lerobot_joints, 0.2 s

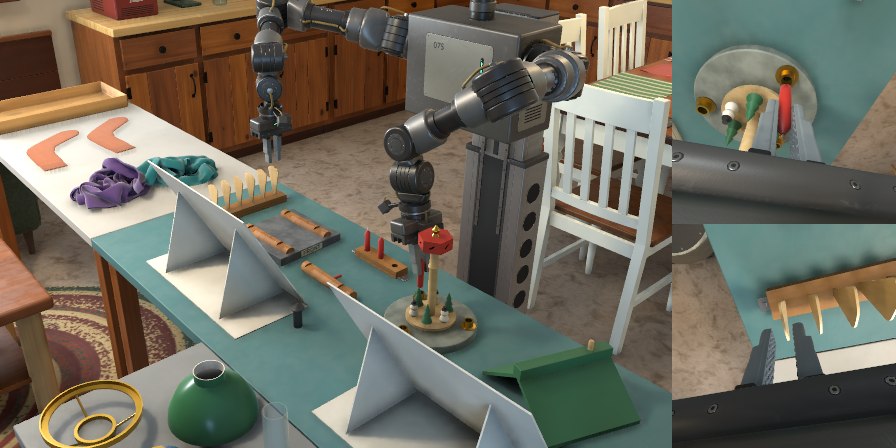R joints 111 60 -128 120 -68 0 -122, 419 -413 139, 0 0 -100, 100 -3 0, 20. L joints 102 19 -128 104 -66 0 -105, 503 241 98, 2 21 -98, -99 11 0, 13. Torso joints 727. Base. Camera 1530 1144 912, -58 -67 -46, -75 66 -1
{"right_j1.pos": 111.5, "right_j2.pos": 59.9, "right_j3.pos": -127.9, "right_j4.pos": 119.7, "right_j5.pos": -68.2, "right_j6.pos": 0.0, "right_j7.pos": -122.2, "right_grip.pos": 18, "left_j1.pos": 102.4, "left_j2.pos": 19.4, "left_j3.pos": -128.3, "left_j4.pos": 104.3, "left_j5.pos": -66.0, "left_j6.pos": 0.5, "left_j7.pos": -105.0, "left_grip.pos": 12, "t1.pos": 726.7, "forward.pos": 0.0, "left.pos": 0.0, "turn_left.pos": 0.0}

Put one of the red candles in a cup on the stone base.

{"right_j1.pos": 111.5, "right_j2.pos": 60.0, "right_j3.pos": -127.9, "right_j4.pos": 119.7, "right_j5.pos": -68.2, "right_j6.pos": 0.0, "right_j7.pos": -122.3, "right_grip.pos": 18, "left_j1.pos": 100.7, "left_j2.pos": 19.7, "left_j3.pos": -127.3, "left_j4.pos": 103.8, "left_j5.pos": -66.8, "left_j6.pos": -0.9, "left_j7.pos": -105.4, "left_grip.pos": 0, "t1.pos": 726.9, "forward.pos": 0.0, "left.pos": 0.0, "turn_left.pos": 0.0}
